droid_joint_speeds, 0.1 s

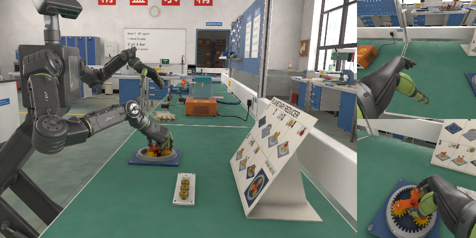R joints 21 52 -36 120 35 -58 71, 464 -175 48, 9 48 -87, 98 -17 0, 41, tips 15 10 124, 15 86 125, 7 45 63, -10 43 56, -22 42 50. L joints 22 69 0 127 74 -73 62, 438 272 254, 12 -53 -84, -98 -22 -1, 96, tips 15 12 123, 21 -106 124, 4 -106 125, -13 -107 122, -28 -104 102. Torso joints 404. Base. Camera 399 -1332 399, 11 97 -20, 99 -11 2

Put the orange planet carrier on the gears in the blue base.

[-0.03, 0.02, 0.00, -0.01, -0.01, 0.03, 0.00, 0.73, 0.000, 0.000, 0.000, 0.000, 0.000, 0.000, 0.000, 0.000, 0.000, 0.000, 0.000, 0.000, 0.000, 0.000, 0.000, 0.00, 0.00, 0.00, 0.00, 0.00, 0.00, 0.00, 0.00, 0.000, 0.000, 0.000, 0.000, 0.000, 0.000, 0.000, 0.000, 0.000, 0.000, 0.000, 0.000, 0.000, 0.000, 0.000, 0.000, 0.000, 0.000, 0.00]
